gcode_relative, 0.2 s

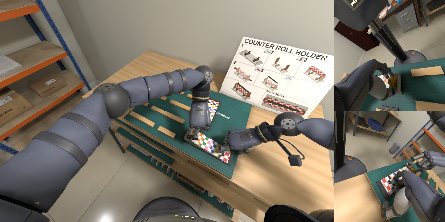R 323 -274 25, 0 2 -100, 8 100 2, 34, tips 15 13 110, 15 81 110, 7 43 74, -10 40 66, -21 39 60. L 411 -123 70, 1 0 -100, 99 -13 0, 32, tips 14 -23 124, 24 -70 126, 6 -70 125, -10 -42 57, -22 -42 52. Base. Head -3 51. Camera 124 -5 559, 63 -4 -78, -6 -100 0

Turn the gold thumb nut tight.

T1 G91 G1 X0.0 Y0.0 Z0.0 A0.0 B0.0 C0.0 S35.3
T2 G91 G1 X0.4 Y0.4 Z-0.4 A-0.1 B-0.2 C22.6 S36.8
T2 M100 (index) -1.0 0.2 0.0
T2 M100 (ring) 0.1 1.6 3.6
T2 M100 (little) 0.4 1.0 3.4
